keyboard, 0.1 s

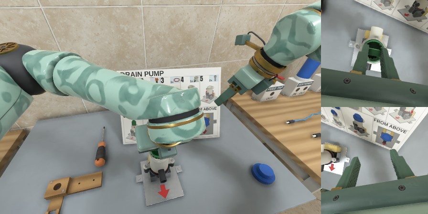R 198 235 342, -28 90 33, 77 1 64, 58. L -4 313 226, -10 91 41, 97 0 25, 23. Base. Head 8 39. Camera 487, 0 63 78, 100 0 0

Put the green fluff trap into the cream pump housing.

L> f5 x23
